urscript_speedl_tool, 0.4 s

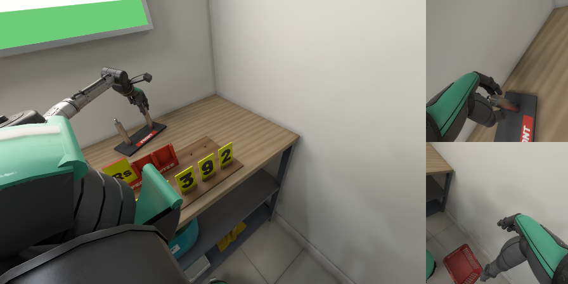R 339 94 -174, 0 100 -1, 61 0 79, 96, tips 15 -12 123, 21 106 124, 4 106 125, -13 107 122, -28 104 102. L -359 361 683, 0 100 0, 17 0 -98, 29, tips 16 -25 124, 24 -69 125, 6 -69 125, -10 -42 58, -22 -41 53. Base. Head 48 36. Camera 480, -6 65 76, 100 10 0

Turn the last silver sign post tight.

speedl(in_tool([0.000, 0.000, 0.000, 0.00, 0.00, 0.00]), a=5) # right
rq_move(0) # right
set_thumb([0.000, 0.000, 0.000]) # right
set_index([0.000, 0.000, 0.000]) # right
set_middle([0.000, 0.000, 0.000]) # right
set_ring([0.000, 0.000, 0.000]) # right
set_little([0.000, 0.000, 0.000]) # right
speedl(in_tool([0.003, 0.000, 0.000, 0.00, 0.02, -1.77]), a=5) # left
rq_move(174) # left
set_thumb([-0.003, 0.002, 0.000]) # left
set_index([0.000, 0.000, 0.000]) # left
set_middle([0.000, 0.000, 0.000]) # left
set_ring([0.000, 0.003, 0.014]) # left
set_little([0.000, -0.001, 0.007]) # left
set_base([0.000, 0.000, 0.000])
set_head([0.00, 0.00])
